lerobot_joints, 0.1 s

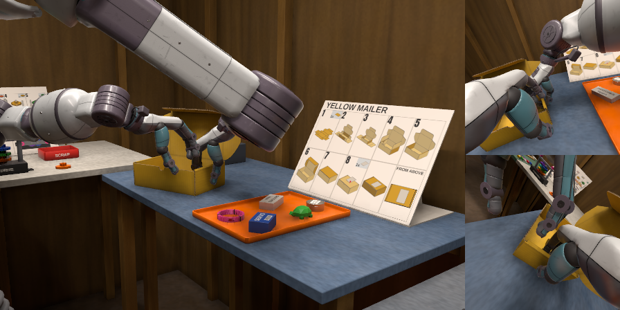R joints 56 42 -55 93 82 -62 -58, 652 -129 39, 11 -1 -99, 0 100 -1, 9, tips 22 44 152, 30 72 153, 6 73 152. L joints 52 27 -77 123 -13 -80 88, 540 -123 115, 32 -29 -90, -94 0 -34, 69, tips 21 -13 153, 30 -103 155, 5 -100 155. Torso joints 529. Base. Camera -427 -907 362, 83 53 -19, 54 -84 0
{"right_j1.pos": 55.7, "right_j2.pos": 41.6, "right_j3.pos": -54.8, "right_j4.pos": 93.4, "right_j5.pos": 81.6, "right_j6.pos": -62.5, "right_j7.pos": -58.4, "right_grip.pos": 7, "right_thumb_x.pos": 21.6, "right_thumb_y.pos": 43.6, "right_thumb_z.pos": 152.2, "right_index_x.pos": 29.5, "right_index_y.pos": 72.2, "right_index_z.pos": 153.1, "right_middle_x.pos": 6.1, "right_middle_y.pos": 72.8, "right_middle_z.pos": 151.9, "left_j1.pos": 51.6, "left_j2.pos": 26.5, "left_j3.pos": -77.5, "left_j4.pos": 122.7, "left_j5.pos": -12.9, "left_j6.pos": -79.6, "left_j7.pos": 87.8, "left_grip.pos": 58, "left_thumb_x.pos": 21.2, "left_thumb_y.pos": -12.6, "left_thumb_z.pos": 153.2, "left_index_x.pos": 29.7, "left_index_y.pos": -103.2, "left_index_z.pos": 154.6, "left_middle_x.pos": 5.0, "left_middle_y.pos": -100.2, "left_middle_z.pos": 155.1, "t1.pos": 529.1, "forward.pos": 0.0, "left.pos": 0.0, "turn_left.pos": 0.0}

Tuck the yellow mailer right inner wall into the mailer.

{"right_j1.pos": 55.5, "right_j2.pos": 41.7, "right_j3.pos": -54.8, "right_j4.pos": 93.4, "right_j5.pos": 81.6, "right_j6.pos": -62.4, "right_j7.pos": -58.5, "right_grip.pos": 10, "right_thumb_x.pos": 21.6, "right_thumb_y.pos": 40.6, "right_thumb_z.pos": 152.2, "right_index_x.pos": 29.5, "right_index_y.pos": 75.2, "right_index_z.pos": 153.1, "right_middle_x.pos": 6.1, "right_middle_y.pos": 75.8, "right_middle_z.pos": 151.9, "left_j1.pos": 51.6, "left_j2.pos": 26.5, "left_j3.pos": -77.5, "left_j4.pos": 122.6, "left_j5.pos": -12.6, "left_j6.pos": -79.6, "left_j7.pos": 87.8, "left_grip.pos": 58, "left_thumb_x.pos": 21.3, "left_thumb_y.pos": -12.7, "left_thumb_z.pos": 153.2, "left_index_x.pos": 29.7, "left_index_y.pos": -103.4, "left_index_z.pos": 154.7, "left_middle_x.pos": 6.1, "left_middle_y.pos": -102.8, "left_middle_z.pos": 154.8, "t1.pos": 529.2, "forward.pos": 0.1, "left.pos": 0.0, "turn_left.pos": 0.0}
